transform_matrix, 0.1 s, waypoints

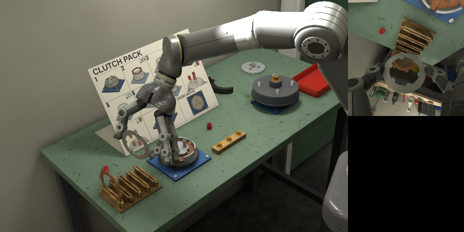R 664 230 151, 24 54 -80, -97 10 -23, 91, tips 0 -61 176, 30 114 166, 0 53 178, -30 112 166. Base. Camera 56 1055 897, 42 -72 -55, -88 -46 -7
matrix: 0.048 -0.969 0.242 0.664 -0.833 0.095 0.545 0.230 -0.551 -0.228 -0.803 0.151; gripper: 0.091; thumb: 0.000 -0.061 0.176; index: 0.030 0.114 0.166; middle: 0.000 0.053 0.178; ring: -0.030 0.112 0.166
base: 0.000 0.000 0.000

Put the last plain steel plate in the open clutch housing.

matrix: 0.429 -0.851 0.304 0.657 -0.832 -0.240 0.500 0.207 -0.353 -0.467 -0.811 0.171; gripper: 0.076; thumb: 0.000 -0.058 0.176; index: 0.030 0.113 0.166; middle: 0.000 0.049 0.178; ring: -0.030 0.113 0.165
